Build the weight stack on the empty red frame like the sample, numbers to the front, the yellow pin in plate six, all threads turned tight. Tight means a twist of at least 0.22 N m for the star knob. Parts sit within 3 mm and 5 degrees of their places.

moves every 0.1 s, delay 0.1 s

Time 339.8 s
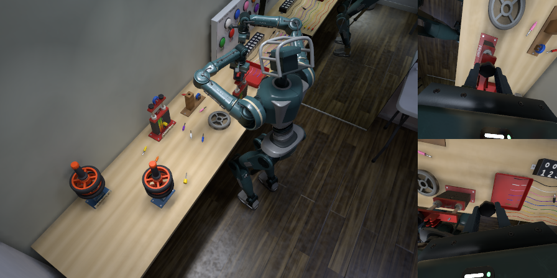C554 R551800646499600499518501598033e626754639 L544812588501600502423500564033e488766538

L501499501501553501500e499509503
L501499501501553501500
L501499501500553501500
L501499501500552501500e500507503
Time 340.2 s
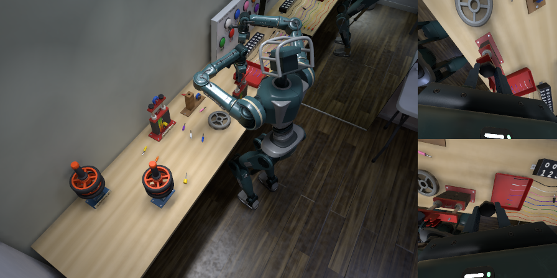C554 R551800646499600499518501598033e626754639 L544812588501600502493499600033e488771539

L501499501501552501500
L501499501500554501500e500497499
L501499501500553501500e500494498
L501499501500553500500
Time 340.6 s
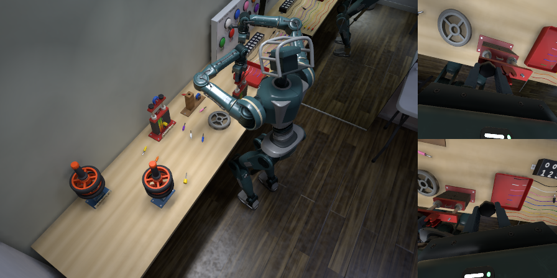C554 R551800646500600499518501598033e626754639 L544812588501600502567498574033e488771539

L501499500500553500500e500499500
L501499500500553501500e500494498
L500499500500552501500
L500499500500551501500e500505502
